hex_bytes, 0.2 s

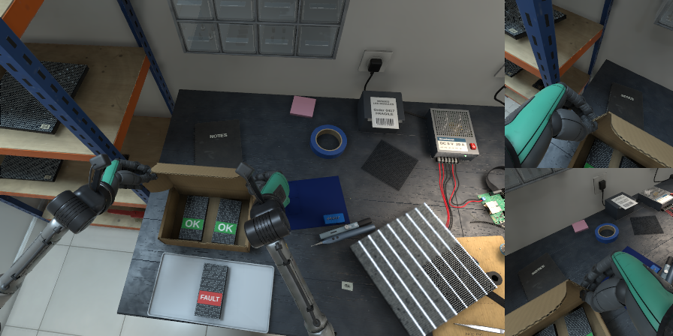R -33 674 299, -54 74 41, 76 22 62, 0, tips 15 38 124, 21 51 124, 4 52 124, -12 51 122, -28 51 109. L -285 668 324, 62 73 29, 59 -20 -78, 0, tips 15 -39 125, 20 -52 125, 4 -53 125, -12 -52 121, -27 -51 109. Base. Camera 862, -5 89 45, 100 5 0

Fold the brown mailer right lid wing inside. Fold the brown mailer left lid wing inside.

7D27AD8106F191B958FFF8008008008008008008008008008008008008008008007CF84C80A8F79106ADFFE800800800800800800800800800800800800800800800800800800
